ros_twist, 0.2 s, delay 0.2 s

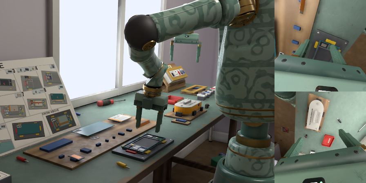R 384 -198 257, 0 0 -100, 88 48 0, 110. L 323 244 50, 9 -2 -100, -99 -12 -8, 65. Camera -214 1259 415, 49 -85 -20, -86 -51 5

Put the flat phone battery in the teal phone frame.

right_twist: {linear: {x: 0.000, y: 0.000, z: 0.000}, angular: {x: 0.00, y: 0.00, z: 0.00}}
right_gripper: {position: 0.110}
left_twist: {linear: {x: 0.182, y: -0.105, z: 0.016}, angular: {x: -0.07, y: 0.11, z: 1.38}}
left_gripper: {position: 0.098}
